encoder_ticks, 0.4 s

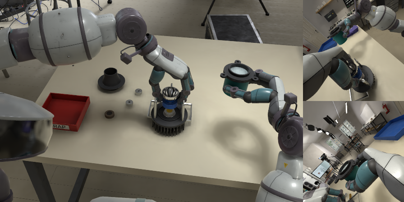R joints 42 28 33 124 -116 66 -118, 684 -424 184, 56 80 -21, 82 -58 0, 58, tips 26 18 153, 29 96 154, 6 96 154. L joints 125 14 -85 88 101 -59 -19, 700 -238 108, -1 0 -100, 1 100 0, 39, tips 22 -28 153, 30 -89 155, 6 -84 153. Torso joints 291. Base. Camera -39 -234 746, 75 5 -66, 7 -100 0
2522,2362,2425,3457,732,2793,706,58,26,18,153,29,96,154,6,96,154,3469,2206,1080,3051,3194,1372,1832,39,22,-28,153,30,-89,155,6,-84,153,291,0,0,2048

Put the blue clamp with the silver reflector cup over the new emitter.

2521,2362,2426,3457,733,2793,706,43,28,60,142,29,70,149,7,81,150,3454,2207,1070,3054,3181,1387,1829,24,23,-38,151,29,-78,153,6,-84,153,291,0,0,2048
